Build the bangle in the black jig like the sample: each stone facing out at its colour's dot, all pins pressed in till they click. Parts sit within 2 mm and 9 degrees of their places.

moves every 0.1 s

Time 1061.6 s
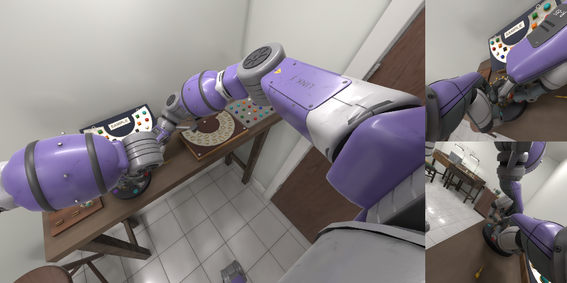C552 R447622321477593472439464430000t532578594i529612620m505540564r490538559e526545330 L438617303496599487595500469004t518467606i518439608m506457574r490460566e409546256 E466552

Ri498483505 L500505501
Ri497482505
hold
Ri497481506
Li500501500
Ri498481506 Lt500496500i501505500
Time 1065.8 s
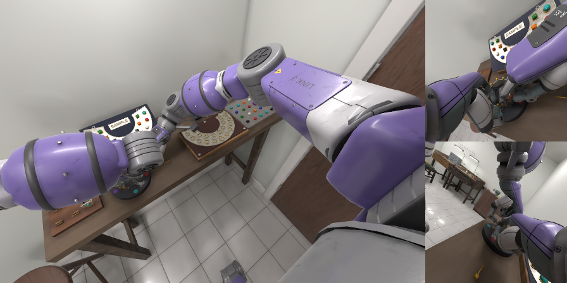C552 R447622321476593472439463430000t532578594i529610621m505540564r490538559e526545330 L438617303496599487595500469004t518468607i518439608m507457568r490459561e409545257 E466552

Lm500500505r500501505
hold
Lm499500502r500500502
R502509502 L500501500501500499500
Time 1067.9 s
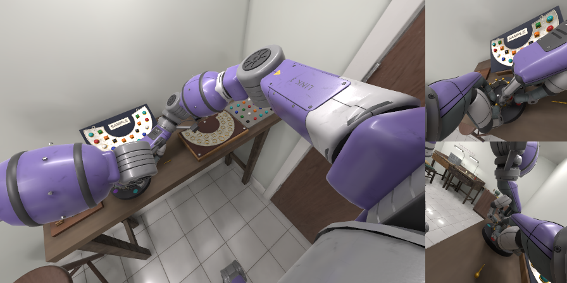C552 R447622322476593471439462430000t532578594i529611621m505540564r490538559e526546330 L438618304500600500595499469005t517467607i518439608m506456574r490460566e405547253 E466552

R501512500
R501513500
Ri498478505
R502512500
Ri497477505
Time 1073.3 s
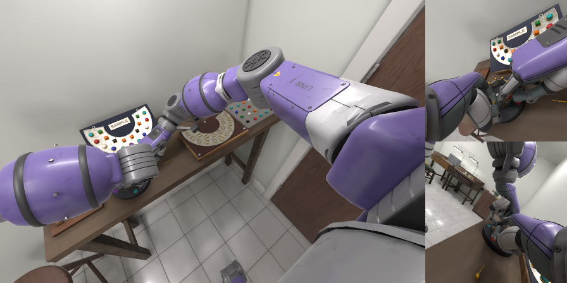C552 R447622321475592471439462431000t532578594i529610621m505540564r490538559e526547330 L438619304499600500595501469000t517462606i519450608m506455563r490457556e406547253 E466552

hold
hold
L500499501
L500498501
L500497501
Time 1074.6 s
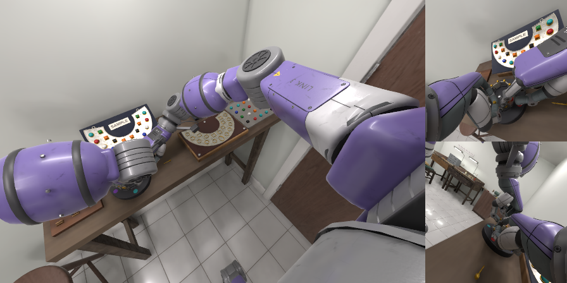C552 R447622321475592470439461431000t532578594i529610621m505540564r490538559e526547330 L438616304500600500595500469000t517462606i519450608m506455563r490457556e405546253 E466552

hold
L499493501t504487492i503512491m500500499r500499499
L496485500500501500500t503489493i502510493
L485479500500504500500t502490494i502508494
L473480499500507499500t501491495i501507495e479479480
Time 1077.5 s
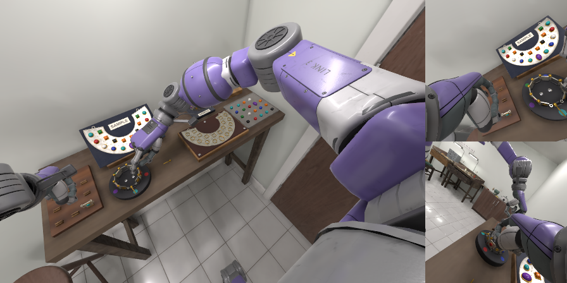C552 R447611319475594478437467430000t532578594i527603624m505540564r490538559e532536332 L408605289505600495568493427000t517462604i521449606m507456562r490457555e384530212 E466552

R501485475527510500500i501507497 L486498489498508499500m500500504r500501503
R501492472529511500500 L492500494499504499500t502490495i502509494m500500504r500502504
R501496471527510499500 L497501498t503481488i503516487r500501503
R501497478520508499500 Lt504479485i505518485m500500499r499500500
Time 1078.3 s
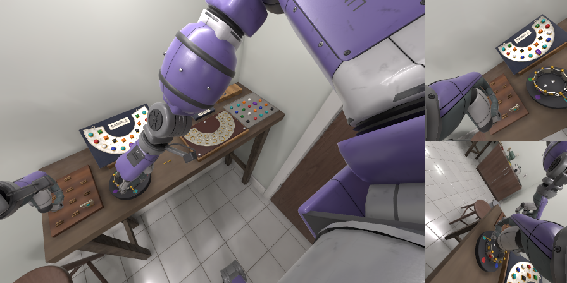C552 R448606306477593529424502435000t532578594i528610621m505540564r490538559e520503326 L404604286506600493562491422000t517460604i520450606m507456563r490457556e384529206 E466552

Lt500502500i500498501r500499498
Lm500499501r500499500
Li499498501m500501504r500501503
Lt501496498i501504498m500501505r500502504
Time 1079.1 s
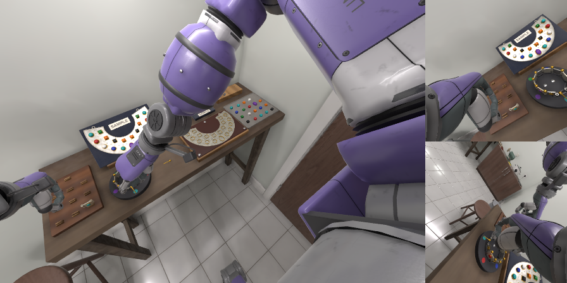C552 R448607306477593529424502435000t532578594i528610621m505540564r490538559e520503326 L404605286506600493562491422000t516460604i520450606m507456565r490458558e384529206 E466552

Lt502491495i503508494m500500497r500499498
Lt502496497i502504497m500500497r500499498
Rt500492510i498500501m500500501 Lt501501500i501500500r500499498
Rt497469526i493499502m501501504r500500502 Lt501504501i501497501m500499498
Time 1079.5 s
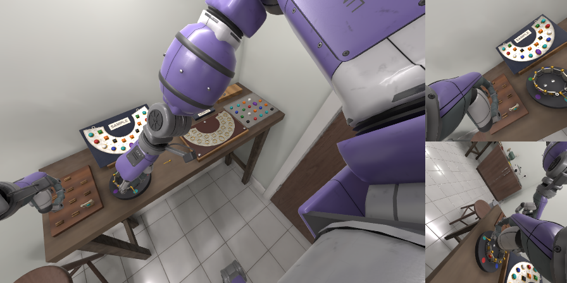C552 R448607306477593529424502435000t532577596i528610621m505540564r490538559e520503326 L404605286506600493562491422000t517460604i522450606m507455561r490456555e384529206 E466552

Rt490440531i490497502m501501506r500501504 Lm500500502r500501501
Rt487427520i491496502m501502508r500502506 Lt500502501m500501504r500501503
Rt486438505i493496501r500502506 Lt500500501i499500500m500501505r500502504
Rt490463496m500502505 Lt500499500i499502500m500501504r500501504
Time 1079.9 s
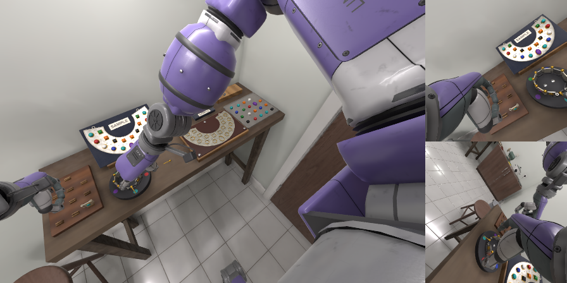C552 R448607306477593529424502435055t520504627i517607624m506542572r490539564e520503326 L404605286506600493562491422000t517463605i521447607m507456565r490458557e384529206 E466552

Rt495484496i498499500 Lt500498500m500500503
Lt500498500i500502500
Rm500501500 Lt500497500i500502499
Lt502488494i502511493m500500501r500500501
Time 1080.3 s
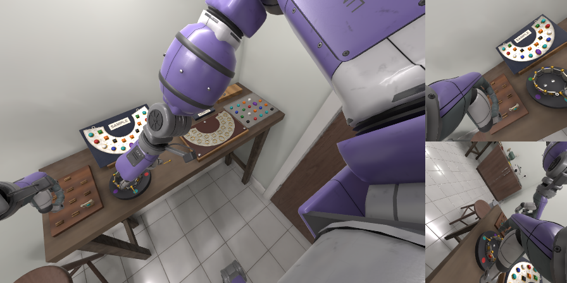C552 R448607306477593529424502435071t515488623i515605624m506543574r490540566e520503326 L404605286506600493562491422000t517462605i520449607m507456568r490458560e384529206 E466552

Lt502485492i502513491
Lt502491498i500504503m499501505
Lt502509514i498486517m499498525r500501501
Lt494534519i499459520m498478548r500501503
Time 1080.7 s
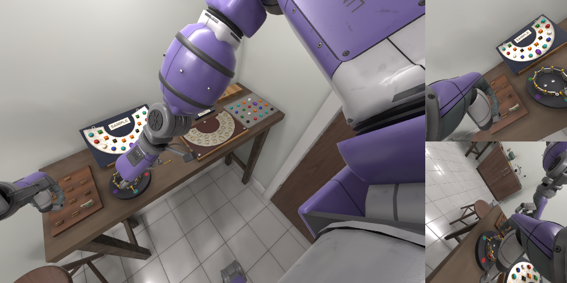C552 R448607306477593529424502435071t515488623i515605624m506544574r490540566e520503326 L404605286506600493562491422000t518460609i519448613m506458576r490459561e384529206 E466552

Lt496546515i501453513m497444550r500501504
Lt498539506i504463502m500446532r500501504
Lt501522499i506482498
Lt501511497i504490497m502482499
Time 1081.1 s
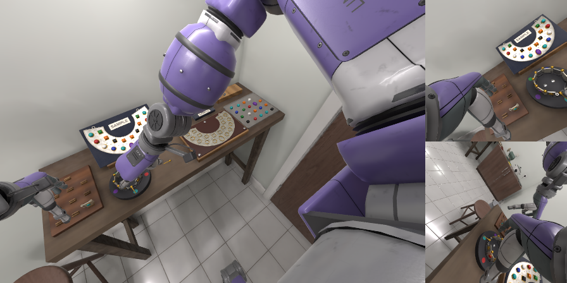C552 R448607306477593529424502435071t515488623i515605624m506544574r490540566e520503326 L404605286506600493562491422091t515507624i521399626m505403626r490460565e384529206 E466552

Lm501490499r500500501
Lt500503499
Li500497499
hold
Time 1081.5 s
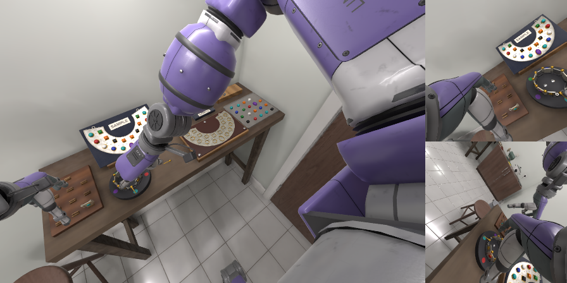C552 R448607306477593529424502435071t515488623i515605624m506544574r490540566e520503326 L404605286506600493562491422096t515513623i523397625m506394625r490460566e384529206 E466552

hold
Rt500502501i500498501 Lt500497501i501500500m500501500
Rt500511502i500488502 Lt500489501i500506500m500506500
Rt500515501i500483498 Lt500484501i500511500m500512500
R499500500t500514499i500486497 Lt500486501i500511500m500512500
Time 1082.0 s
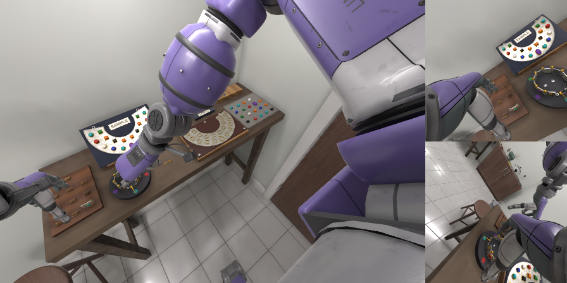C552 R448607306477593529424502435056t515498625i515594625m506544574r490540566e520503326 L404605286506600493562491422086t515502624i523403626m506400625r490460566e384529206 E466552

R499501500t500509494i500490490 L501500500t500488500i500511500m501512500
R499501499t500509488i501489484 L501501501t500488500i500512500m501512500
R498502498t501511484i501489487 Lt500488500i500512500m500512500
R497503497t501510487i501490492 L501502501t500489500i500511500m500512500
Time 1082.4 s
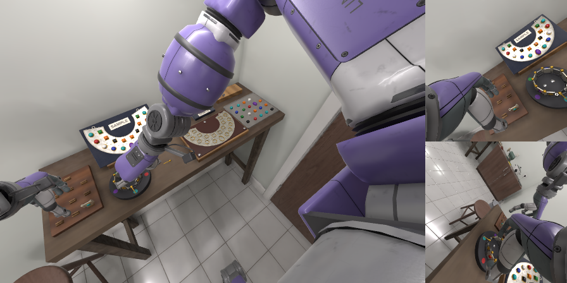C552 R447607306477593529424502435034t516512614i516578609m506544574r490540566e519504326 L404605286506600493562491422056t515487624i523418625m507415625r490460566e384530206 E466552

R497504497t501512493i501490499 L502502501t500490500i500512500m500512500
R496504497500500501500t501510498i502488500 L503503501t500491500i500512500m500512500
R495505496t501512499i501488500 L503503502t500491500i500512500m500512500
R495506495i501495500 L503503502t500490500i500505500m500512500
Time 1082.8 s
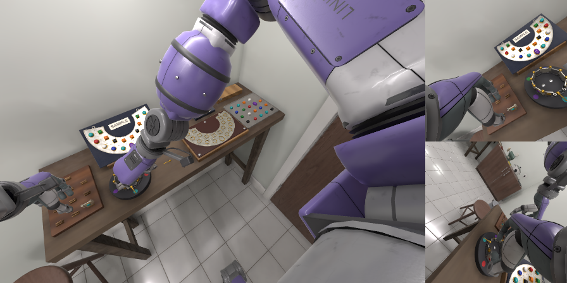C552 R446609305476593529424501435014t517525607i518564608m506544574r490540566e518506326 L406606286506600493562491422030t515476625i523432626m506430625r490460566e384530207 E466552

R494506495i500496500 L503503503t500497500i500506500m500505500
R493507495t500505500 L503504503t500496500m500504500
R493507494t500496499i501495498r500500499 L504505503t500496499i500503499m500502499
R493508493499499500500t500505496i502489494m500500498r500501498 L504505502t501484495i499507497m499508497r500500498
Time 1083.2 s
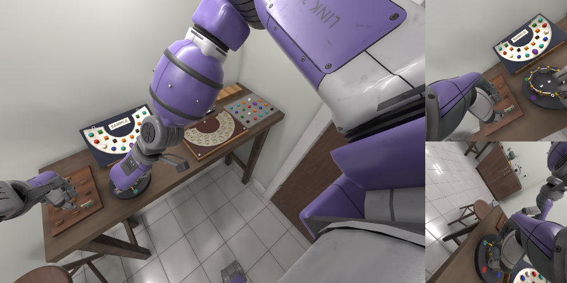C552 R443612302476593529424501435006t517531606i518560608m506544574r490540566e514508325 L407607288506600493562491422017t515470625i523438625m506437625r490460566e384531209 E466552

R493508494t500501500i500501500m500500501r500501500 L504505502t500498500i500501500m500501500r500499500
R493508495i499504502m500500501r500500501 L504504503t501491497i500505499m500504498r500500498
R493507495t500500502i499504503 L504504503t500507502i501497501m500497501r500500501
R494506495i499502501 L503504502m500498501
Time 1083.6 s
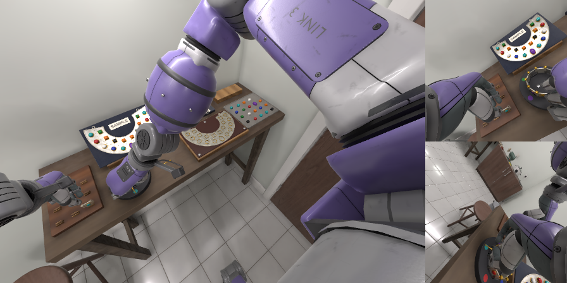C552 R440615300476593528425500434004t517533606i518560608m506544574r490540566e510512325 L409609289506600493562491422005t516462622i523442624m506441623r490460565e384532211 E466552

R495505495t500501500i500501500 L503504501
R496504496i500501500 L502503501i500499501
R497503498 Le500497503
R499501499500500501500 L501500501
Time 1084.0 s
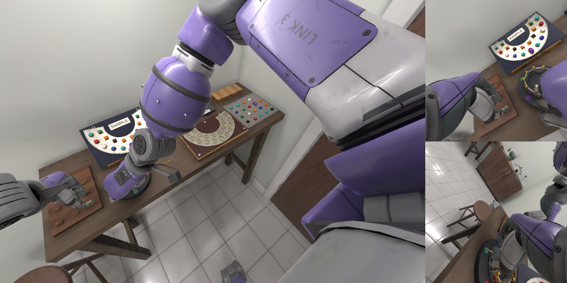C552 R439616298476593528425500434004t517533606i518561608m506544574r490540566e508513324 L409610289506600493562491422015t515468624i524438625m506438625r490460566e385533213 E466552

hold
R500500500
hold
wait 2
R499506502
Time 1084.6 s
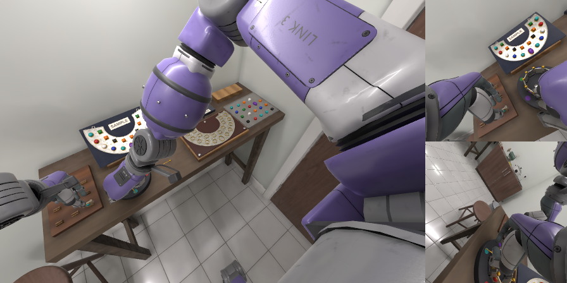C552 R439616298475593528425500434004t517533606i518561608m506544574r490540566e509514325 L410610289506600493562491422015t515468624i524438626m506438625r490460566e385532213 E466552

R498511503500500499500
R497514504
R497513504
R498508503
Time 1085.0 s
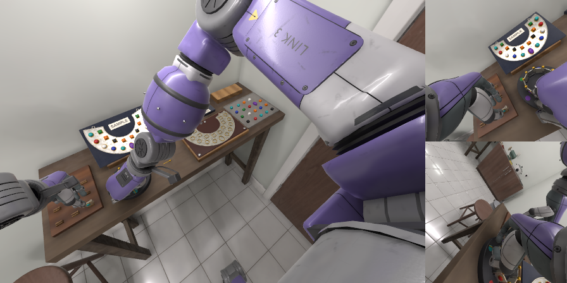C552 R438621300476593528425500434004t517533606i518561608m506544574r490540566e508518325 L410610289506600493562491422015t515468624i524438626m506438625r490460566e385532213 E466552

hold
hold
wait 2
R499502500
R499503501500500501500
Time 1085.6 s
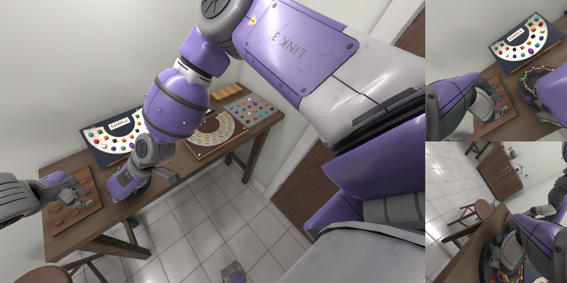C552 R437622300476593528425500434004t517533606i518561608m506544574r490540566e508519325 L410610289506600493562491422015t515468624i524438626m506438625r490460566e385532213 E466552

R499504501
hold
hold
hold
Rt500505500i500495500
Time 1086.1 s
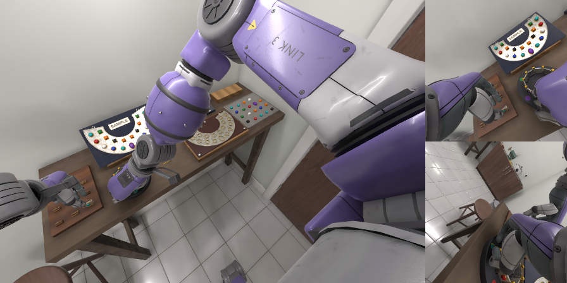C552 R437623300475593528425500434004t517533606i518561608m506544574r490540566e508521325 L410610289506600493562491422015t515468624i524438626m506438625r490460566e385532213 E466552

hold
Ri500495500
Ri500495500
Ri501495500
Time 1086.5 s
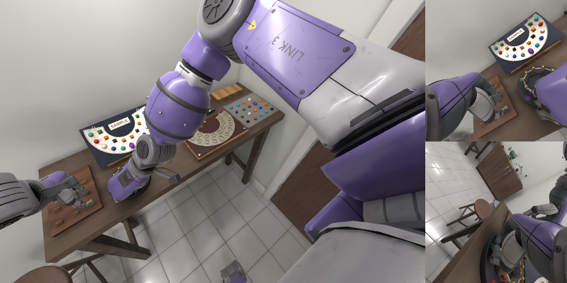C552 R437623300475593528425500434000t517538606i519555608m506544574r490540566e508521325 L410610289506600493562491422015t515468624i524438626m506438625r490460566e385532213 E466552

Rt500501500
Rt500503500
Rt500504500
Rt500504500
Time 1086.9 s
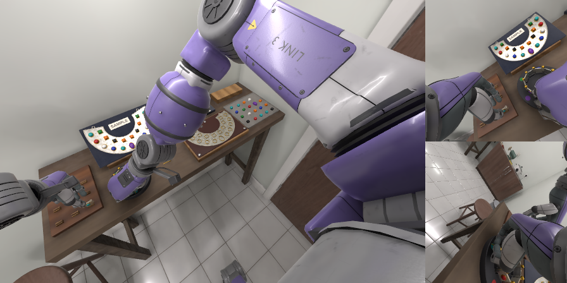C552 R437623300475593528425500434000t517540607i519552609m506544574r490540566e508521325 L410610289506600493562491422015t515468624i524438626m506438625r490460566e385532213 E466552

Rt500501499i500497498m500500499r500500499
Rt501502498i501495497m500500497r500500497
R499501500
Rt501504498i501495497m500500497r500500497
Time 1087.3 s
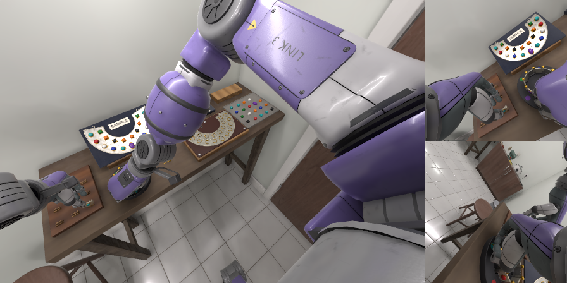C552 R437623300475593528425500434000t517539606i520552608m506544572r490540564e508521325 L410610289506600493562491422015t515468624i524438626m506438625r490460566e385532213 E466552

Rm500500497r500500497
Rm500500497
Rm500500497r500500497
hold
Rm500500497r500501498
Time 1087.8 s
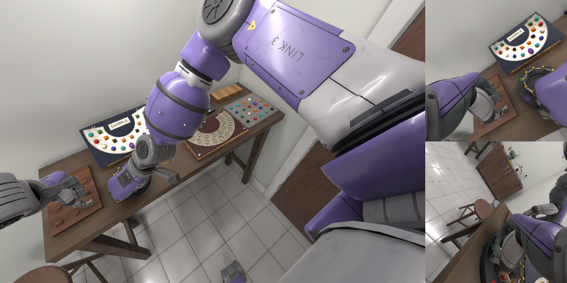C552 R437623300475593528425500434000t517539606i519552608m506544567r490540559e508521325 L410610289506600493562491422015t515468624i524438626m506438625r490460566e385532213 E466552

hold
R500499500
R501497499m500501498r499501498
R502496498
R502496497
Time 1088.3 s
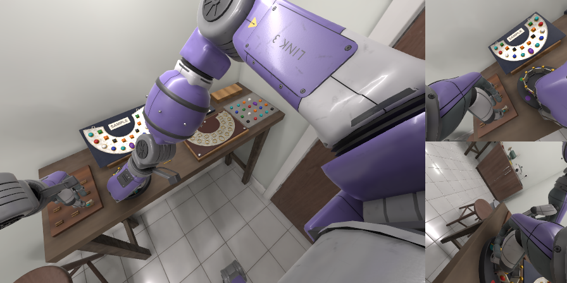C552 R437622300475593528425500434000t517540606i519552608m506545564r490542557e508520325 L410610289506600493562491422015t515468624i524438626m506438625r490460566e385532213 E466552

R502498498
R501499499
hold
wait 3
R501499499
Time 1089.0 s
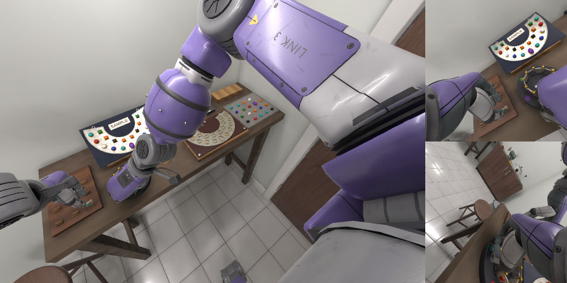C552 R438622299475593528425500434000t517540606i519552608m506545564r489542557e508519325 L410610289506600493562491422015t515468624i524438626m506438625r490460566e385532213 E466552

R502497498e504500502
R504496498500501500500e505498502
R505496499500502500500e507499503
R505496501499506500500e507498503
